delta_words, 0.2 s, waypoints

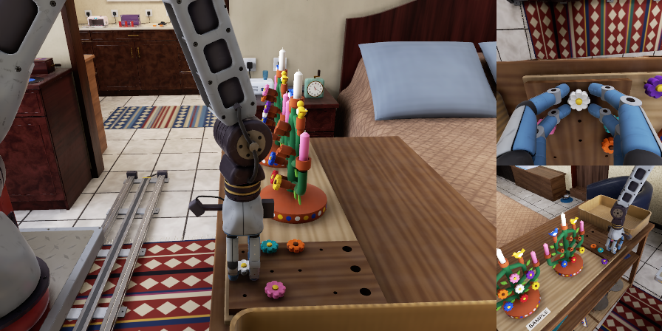R -13 469 573, -1 100 0, -3 -1 100, 28, tips 18 -22 146, 18 22 147, -18 22 147, -18 -22 147. Base. Camera 512, 0 42 91, 100 1 0

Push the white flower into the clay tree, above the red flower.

R right 0 close 17t500508500i500492500m500493500r500507500 B500500500
